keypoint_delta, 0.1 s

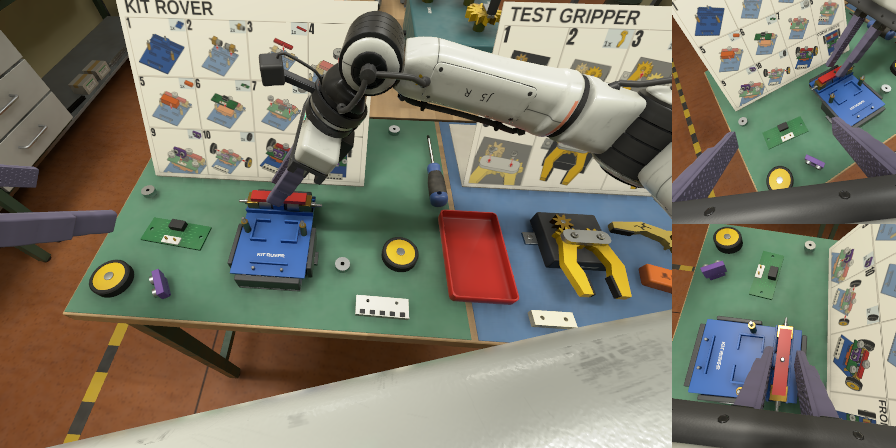R -93 387 330, -50 86 5, 10 0 100, 30. L -315 277 223, 32 74 59, 88 0 -47, 128. Base. Head -11 56. Camera 470, 0 83 56, 100 0 0

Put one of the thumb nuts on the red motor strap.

R528479493490502502520502541 L500499500 B500500500
